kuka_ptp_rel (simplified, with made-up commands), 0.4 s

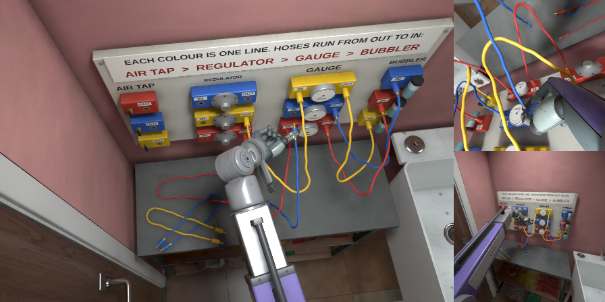R joints -4 101 108 -47 -73 -93, 715 -140 363, 33 -94 -3, 31 14 -94, 0, tips 15 38 121, 16 61 122, 7 33 70, -8 29 64, -17 31 56. Torso joints 687. Base. Camera 327 128 1277, 38 -9 -92, -24 -97 0

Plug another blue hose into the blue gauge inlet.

PTP_REL {A1 2.72, A2 -0.26, A3 23.3, A4 6.63, A5 -1.43, A6 -15.55}
